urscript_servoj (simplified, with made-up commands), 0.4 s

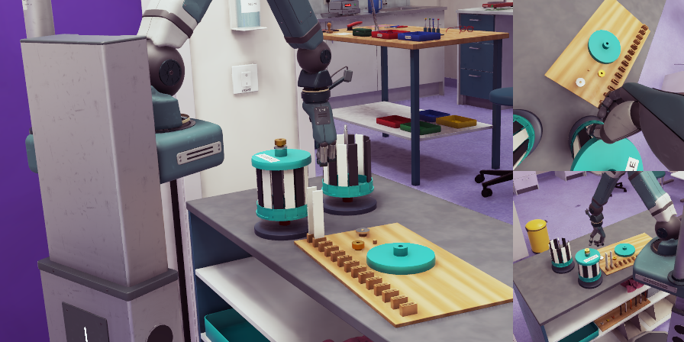R joints 8 32 118 29 122, 510 -40 194, 39 46 -80, -50 -62 -60, 5, tips 15 37 124, 22 56 99, 5 59 104. Torso joints 767. Base. Camera -900 -1119 628, 71 65 -25, 66 -75 -6
servoj([0.1338, 0.5599, 2.0646, 0.5114, 2.1250])
rq_move(242)
set_thumb([0.015, 0.037, 0.124])
set_index([0.022, 0.056, 0.099])
set_middle([0.005, 0.059, 0.104])
set_torso([0.767])
set_base([0.000, 0.000, 0.0000])

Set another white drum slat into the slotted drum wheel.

servoj([0.2958, 0.5412, 2.2680, 0.3339, 1.8027])
rq_move(241)
set_thumb([0.015, 0.037, 0.125])
set_index([0.022, 0.056, 0.098])
